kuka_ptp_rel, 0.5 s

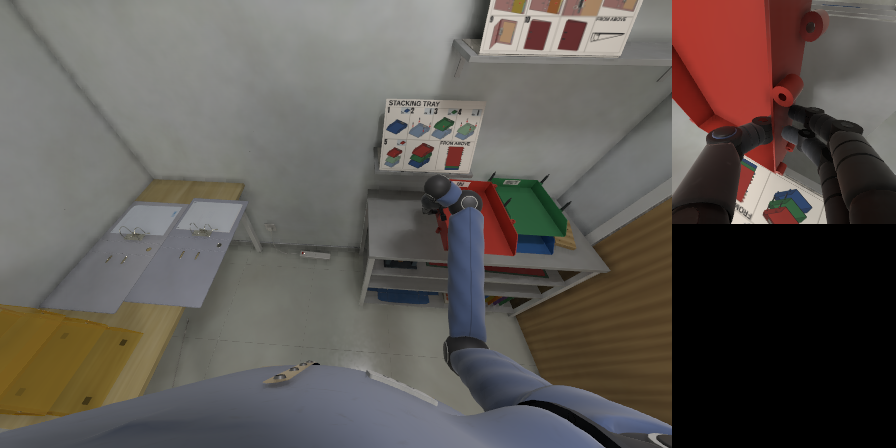R joints 19 10 -2 109 -55 -103 -46, 824 -313 300, 50 -35 -80, -4 91 -42, 0, tips 0 -12 176, 15 14 178, -15 8 177. Torso joints 926. Base. Camera 131 7 977, 62 10 -78, 15 -99 0

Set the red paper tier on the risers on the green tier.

PTP_REL {A1 0.02, A2 -0.12, A3 -0.17, A4 0.17, A5 0.03, A6 -0.29, A7 0.05}
GRIP(0.2)
SET_index({index_x 0.0, index_y -1.2, index_z -0.9})
SET_middle({middle_x 0.0, middle_y 0.9, middle_z 0.7})
SET_base({forward 44.8, left -116.0, turn_left -3.16})
